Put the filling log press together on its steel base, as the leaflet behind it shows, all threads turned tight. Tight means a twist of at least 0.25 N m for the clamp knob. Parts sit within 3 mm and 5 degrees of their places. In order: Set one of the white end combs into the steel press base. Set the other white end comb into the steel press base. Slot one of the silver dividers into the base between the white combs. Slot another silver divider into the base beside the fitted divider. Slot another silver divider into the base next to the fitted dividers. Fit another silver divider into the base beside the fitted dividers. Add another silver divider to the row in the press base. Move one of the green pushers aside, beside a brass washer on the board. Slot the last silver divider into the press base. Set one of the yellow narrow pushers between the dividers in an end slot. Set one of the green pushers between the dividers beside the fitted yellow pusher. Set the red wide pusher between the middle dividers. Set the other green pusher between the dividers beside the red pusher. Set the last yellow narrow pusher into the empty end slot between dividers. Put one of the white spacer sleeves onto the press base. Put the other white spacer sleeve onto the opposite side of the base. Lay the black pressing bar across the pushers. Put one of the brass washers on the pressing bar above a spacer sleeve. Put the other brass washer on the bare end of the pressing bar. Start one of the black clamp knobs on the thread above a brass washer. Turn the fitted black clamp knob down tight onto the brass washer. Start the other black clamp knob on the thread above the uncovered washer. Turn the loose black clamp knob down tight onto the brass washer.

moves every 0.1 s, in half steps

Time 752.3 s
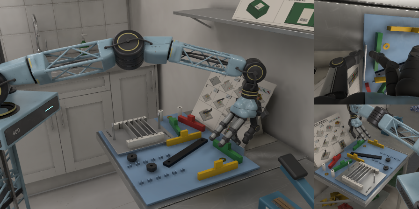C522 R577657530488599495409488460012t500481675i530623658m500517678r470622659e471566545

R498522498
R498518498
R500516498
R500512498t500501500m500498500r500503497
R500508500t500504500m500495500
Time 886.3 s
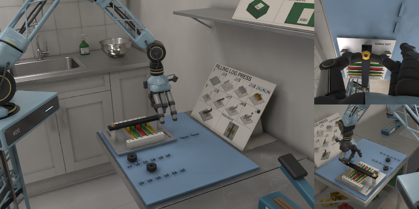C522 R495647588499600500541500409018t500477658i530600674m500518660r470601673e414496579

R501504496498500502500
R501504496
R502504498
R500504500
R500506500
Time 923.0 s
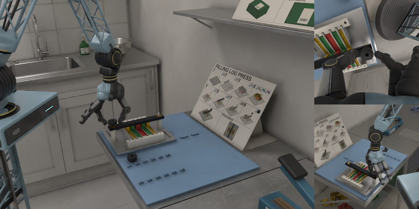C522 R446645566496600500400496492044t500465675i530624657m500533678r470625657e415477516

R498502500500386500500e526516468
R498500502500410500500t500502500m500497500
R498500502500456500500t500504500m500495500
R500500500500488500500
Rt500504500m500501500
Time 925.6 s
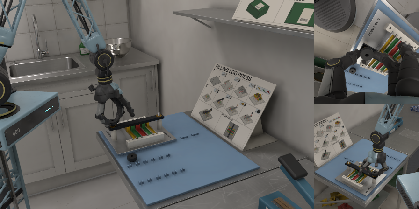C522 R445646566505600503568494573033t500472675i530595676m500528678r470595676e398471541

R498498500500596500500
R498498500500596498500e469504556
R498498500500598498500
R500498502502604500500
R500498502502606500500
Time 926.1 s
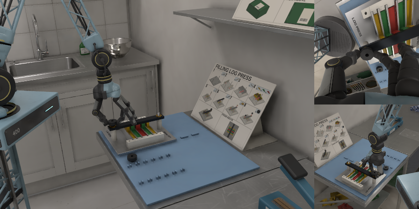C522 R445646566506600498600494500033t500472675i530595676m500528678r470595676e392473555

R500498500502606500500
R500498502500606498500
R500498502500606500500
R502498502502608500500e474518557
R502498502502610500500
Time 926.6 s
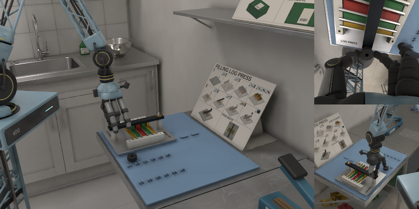C522 R445646566502600495555495416033t500471675i530595676m500528678r470595676e386476569

R502498502502612498500
R504498501502612498500
R504498499502610500500
R506498499502608500500
R506498499502608500500
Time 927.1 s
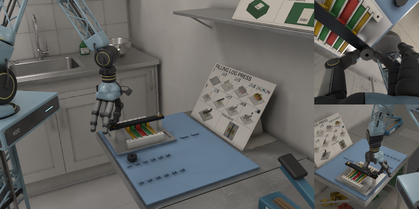C522 R445646566497600496447495415033t500472675i530595676m500528678r470595676e381483583

R504496499502606500500e485530551
R505498497502606500500
R505498497502602500500
R503498497502572500500t500511497m500479493r500499500
R503498497502534498500t500509498m500482494
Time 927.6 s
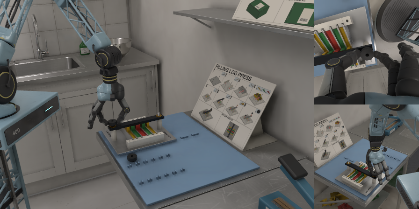C522 R446646566496600501401496489033t500472675i530595676m500528678r470595677e378490594

Rt500504499m500492498
R502498498500496500500t500499500m500499500r500501500
R502498500498462500500m500499500
R500500500498422500500t500498500m500499500e508482474
R500500498498400500500m500500499
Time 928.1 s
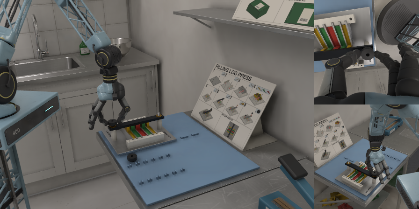C522 R446646566496600500403496475036t500472675i530595676m500531679r470595676e379488591

R500500500498392500500t500497500m500501500
R498500502498390500500t500496500m500503500
R496500501498390500500
R496500499498390500500t500497500i500510495r500510495
R496498499498390500500i500517491m500500499r500517491
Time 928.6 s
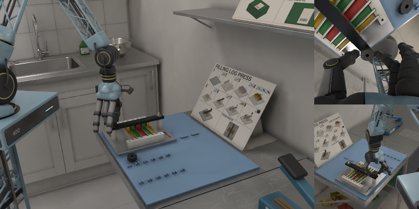C522 R446646566499600495480495402043t500467676i530597675m500534679r470598676e383480578

R496500499498390500500t500498500i500522486r500520487
R496500499498390500500r500515489
R498500498498390500500i500512490r500510492e516482453
R498500498498392500500i500508494
R498500498498392500500r500505495
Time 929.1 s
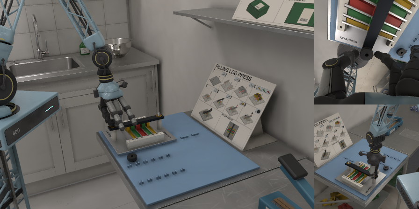C522 R445646566504600495573494432044t500465676i530622659m500533678r470619662e387475565

R500500498498392500500i500503498r500505496
R499500496500394502500r500505496
R500498498500398502500r500505496
R501498496498400500500r500504497
R500500498498402500500
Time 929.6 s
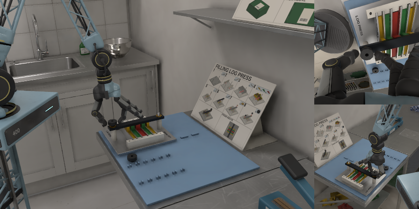C522 R445646566506600499599494514044t500465676i530624658m500533678r470624658e394472551

R500500500498404502500
R502500498500404502500
R502500498500404502500
R502500498500404500500e524502460
R502500500498402500500
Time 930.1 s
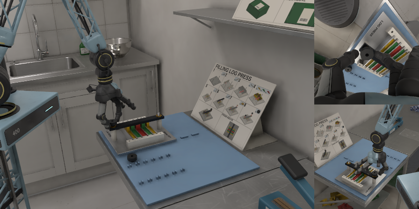C522 R446646565505600504541495591044t500465676i530624658m500533678r470625657e400471539

R500500500498398500500
R502500500498396502500
R504500499500396502500
R502500500500394502500
R500500500500392500500
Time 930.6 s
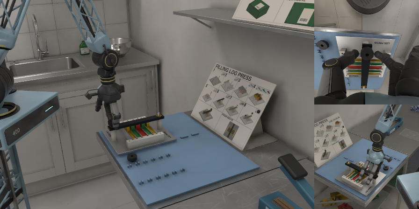C522 R446646566500600505457496590044t500465676i530624658m500533678r470625657e408473527

R502502502498392500500
R502500502498392500500
R500500502500390500500e525514466
R498500500500388502500
R498500502498386502500
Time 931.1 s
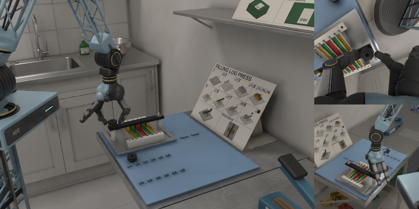C522 R446645566496600501400496499044t500465676i530624658m500533678r470625657e415477517

R500500502498386500500
R498500502500400500500t500502500m500498500
R498500500500442500500t500504500m500496500
R500500500500480500500t500504500
Rt500504500m500496500
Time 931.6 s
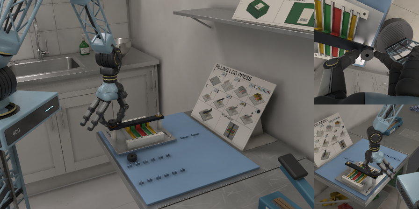C522 R446645566497600498424496435040t500467676i530624658m500531678r470625657e420480510

Rt500504500m500501500
Rt500504500
Rt500503499m500494498r500499501
R500500500500508500500t500508497i500497502m500484496r500493506
R500500498500528500500t500514495i500493506m500476492
R500500498500554500500t500516495i500491507m500474492r500492506
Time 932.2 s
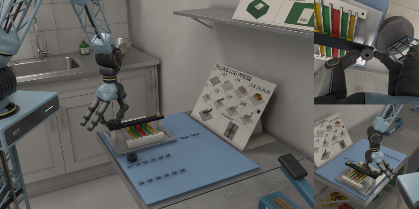C522 R446645566496600498421496439035t500471675i530620661m500529677r470621660e420480511

R500500498502584500500t500516495i500493505r500492506
R502500498502606500500t500517495i500495504r500492506e469482538
R502500498500614500500i500498501r500492505
R502500498500612500500r500492505
R502500498502610498500i500499500m500475491r500492505
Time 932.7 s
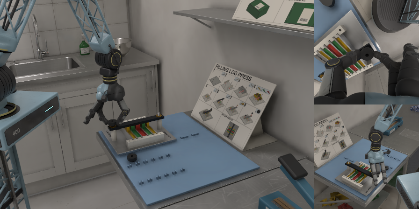C522 R446646566496600502402496520034t500471675i530608670m500528678r470609669e413476520

R500500498502610498500i500495503r500492505
R498500498500608500500t500515495i500494504m500474491r500492504
R500500498500608500500i500494503
R500500498502606500500i500497501r500496502
R498500498502604500500i500498501r500497501
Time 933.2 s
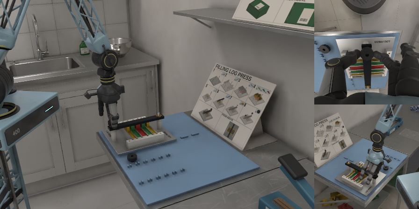C522 R446646565501600505475495597034t500472675i530601674m500529678r470597675e406473530

R498500500500604500500i500496502r500497501
R498500500500602500500
R498500500500598498500
R500500500502596498500
R498500500502596500500
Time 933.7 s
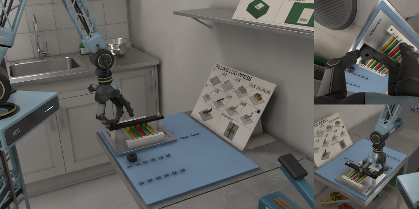C522 R445646565505600503563494577034t500471675i530597676m500528678r470594676e399472541

R500500500502596500500e473502553
R500500502500598500500
R500498502500604500500
R500500502502606498500
R500500502502602498500
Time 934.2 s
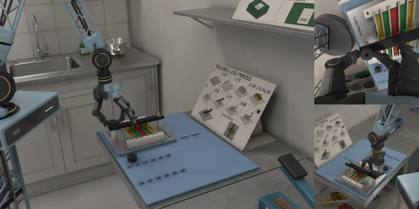C522 R445646566505600499600495505034t500471675i530597676m500528678r470594676e392473555

R500498502502604500500
R500498502500606500500
R502498502500608498500
R502498502500608498500
R504498501502608498500
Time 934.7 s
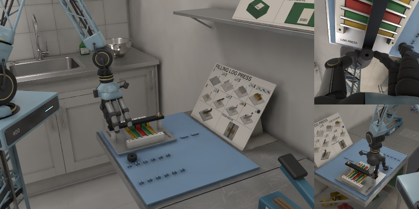C522 R445646566503600495559494420034t500471675i530597676m500528678r470594676e386476569

R504498499502610500500
R504498499502606500500t500517494i500498500e481522553
R504498499502586500500
R504498499500564498500
R504498499500556500500
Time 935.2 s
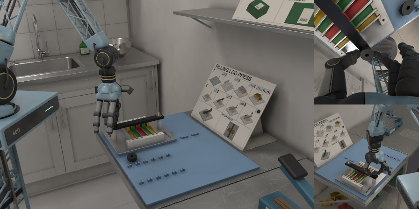C522 R445646566498600496473495404034t500471675i530595676m500528678r470594676e382482581

R504498499500556500500
R504498499502556500500
R504498499502554500500
R502498500502556500500
R500498500500556500500t500514495i500499501e488518527
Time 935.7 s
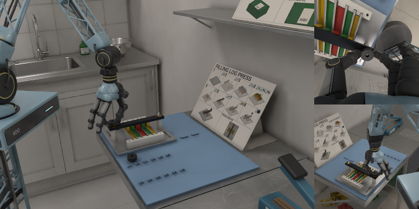C522 R446646566497600498425496434031t500474675i530595676m500529678r470594676e381485587

R500498500500556500500
R500500500502556500500
R502500500502556500500
R500498500502550500500
R500500500500534500500
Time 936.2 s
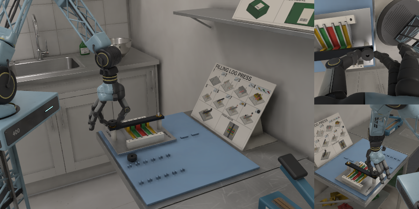C522 R446646565496600500403496478031t500474674i530594677m500529678r470594676e378489593

R500500502500520500500
R500500500500500500500
hold
hold
Rt500512496m500473490
hold
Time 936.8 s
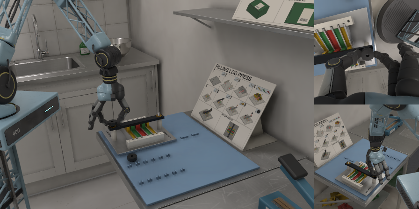C522 R446646565496600500402496482031t500474675i530594677m500529678r470594676e378489593

Rm500475490
Rt500506498m500487496
R500502500t500500499m500500501
Rt500499500m500501500
hold
Rt500499500m500500499
Rt500498500
Rt500494500i500504498m500504500r500504498
Rt500492501i500516491r500515492
